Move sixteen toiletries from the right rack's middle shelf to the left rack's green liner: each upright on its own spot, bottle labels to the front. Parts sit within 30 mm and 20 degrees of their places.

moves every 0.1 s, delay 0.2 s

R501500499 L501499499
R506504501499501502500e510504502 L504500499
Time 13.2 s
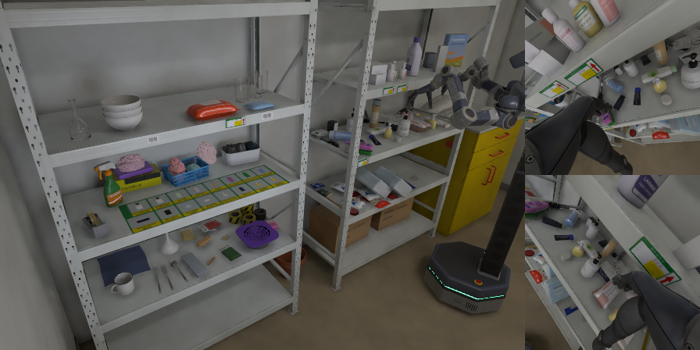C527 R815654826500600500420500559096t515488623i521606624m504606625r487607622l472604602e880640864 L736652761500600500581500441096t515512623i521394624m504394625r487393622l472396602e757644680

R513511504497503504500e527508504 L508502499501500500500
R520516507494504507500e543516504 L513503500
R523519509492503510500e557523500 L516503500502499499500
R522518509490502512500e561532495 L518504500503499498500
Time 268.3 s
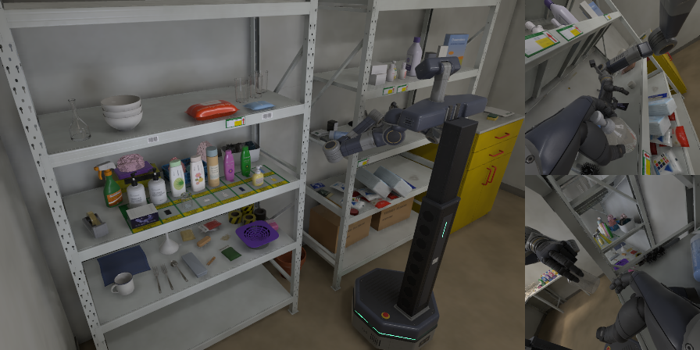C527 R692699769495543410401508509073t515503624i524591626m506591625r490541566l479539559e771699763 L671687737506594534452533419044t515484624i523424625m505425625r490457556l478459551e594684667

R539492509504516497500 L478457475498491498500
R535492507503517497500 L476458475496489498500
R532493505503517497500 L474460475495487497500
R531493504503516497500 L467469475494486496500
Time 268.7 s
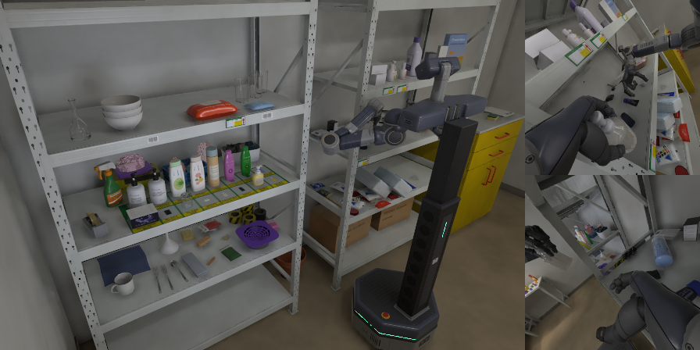C527 R709696774474549417407510535073t515503624i524591626m506591625r490541566l479539559e787701752 L661668726504594533464532413044t515484624i523425625m505425625r490457556l478459551e588670660

R530492503502514497500 L460480476494485496500
R528492502502511498500e515498483 L455494478494485497500e503508461
R523494502502507499500 L452507481494486498500e507520461
R513497501501503499500 L451516484494487498500e511529465
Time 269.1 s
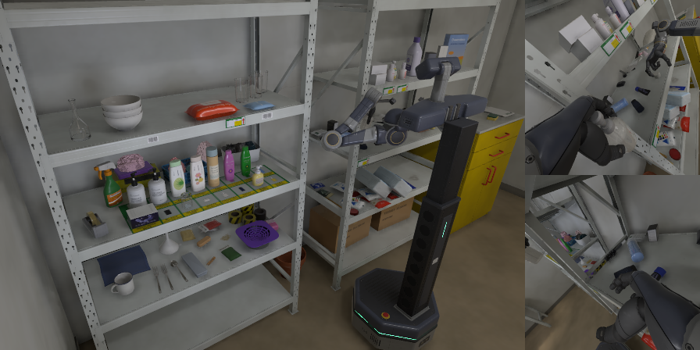C527 R722693776457553427419512557073t515503624i524591626m506591625r490541566l479539559e795703741 L646657716503597526485526405044t515484624i523425625m505425625r490457556l478459551e586662649

R504499500 L452520486495487499500
R500500500500500500500 L454523487497486500500
R500499499 L456523488498485500500
L460522489499484500500
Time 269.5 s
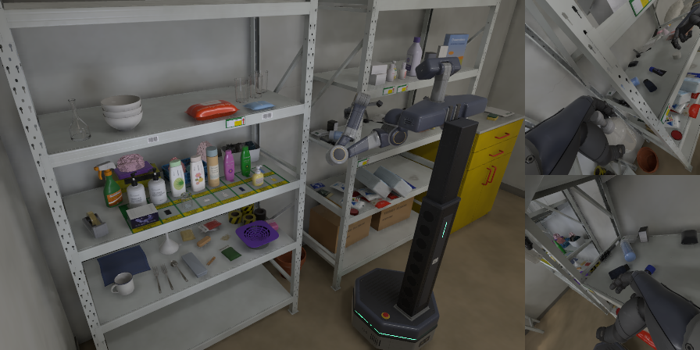C527 R727692777454555430422512561073t515503624i524591626m506591625r490541566l479539559e799702737 L624665709501598518506518402044t514484624i523425625m505425625r490457556l478459551e591674633

L464519490501482500500e519523481
L472514491503482500500e518518484
L480509493505482500500
L485505495506482500500
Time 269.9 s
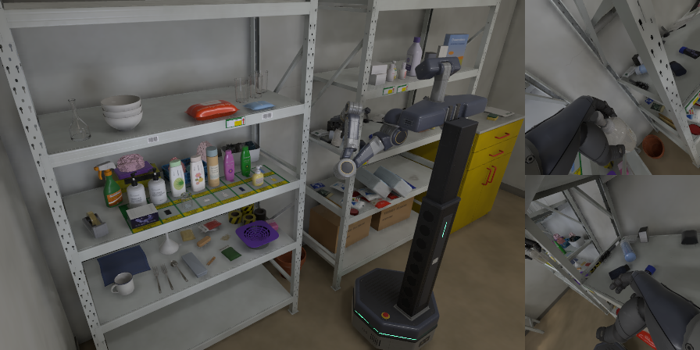C527 R726692777454555430422512561073t515503624i524591626m506591625r490541566l479539559e798702737 L606674705498598518531518406044t514484624i523425625m505424625r490457556l478459551e600687624

L488503496507483500500
L489503496507483499500
L488503495507483499500
L486503494506483498500
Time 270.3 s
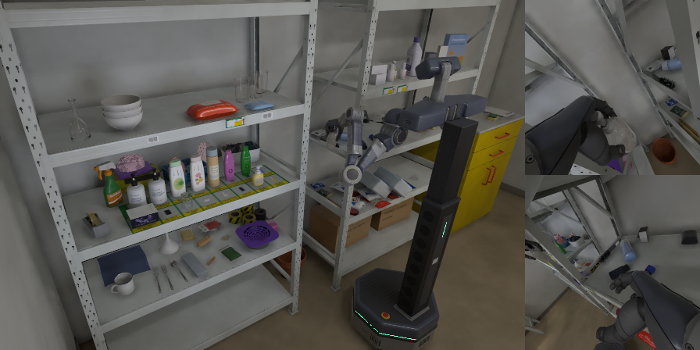C527 R726692777454555430422512561073t515503624i524591626m506591625r490541566l479539559e798702737 L599677703493596526554526420044t514484624i523425625m505424625r490457556l478459551e606694620

L485503494505484497500
L484504495503486498500e502502499
L485504496501489498500
L491501497500494499500
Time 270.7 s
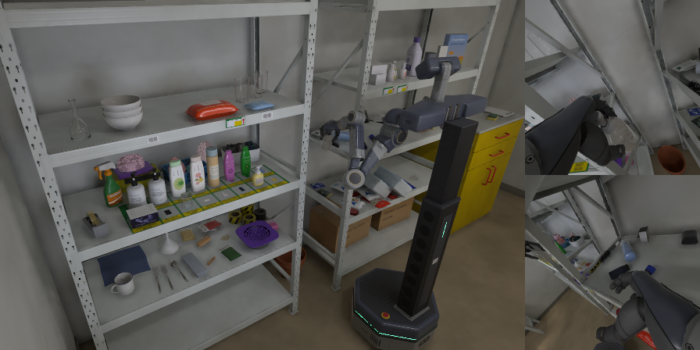C527 R726692777454555430422512561073t515503624i524591626m506591625r490541566l479539559e798702737 L593679702489594532573530439044t514484624i523425625m505424625r490457556l478459551e610699620

L497499498500498500500
hold
hold
B499501500
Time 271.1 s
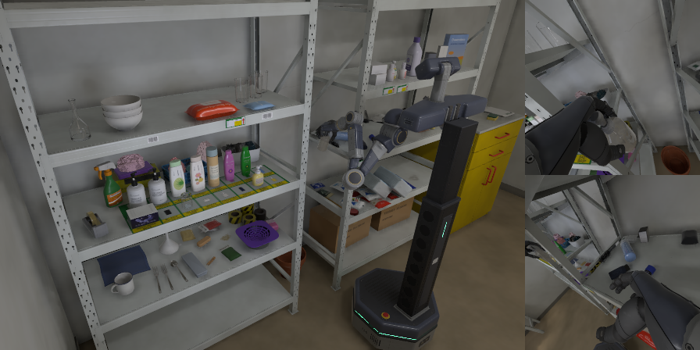C527 R726692777454555430422512561073t515503624i524591626m506591625r490541566l479539559e798702737 L589680701488594532578529445044t514484624i523425625m505424625r490457556l478459551e610699620

B494506500
B484515500
B473525500
B465532501
B460537501
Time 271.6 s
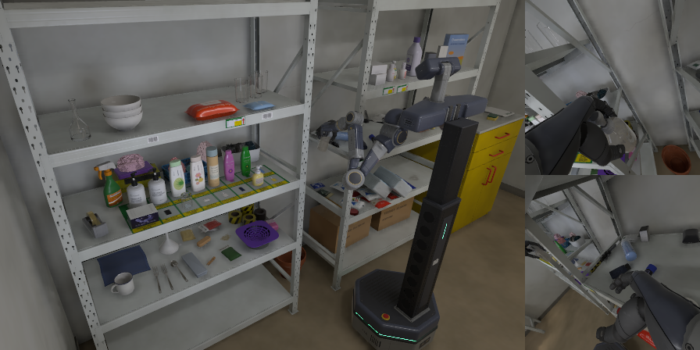C527 R726693775454554430422512561073t515503624i524591626m506591625r490541566l479539559e798702733 L589680699488594531578528445044t514484624i523425625m505424625r490457556l478459551e609699615

B458539501
B460537500
B466532500
B474525500
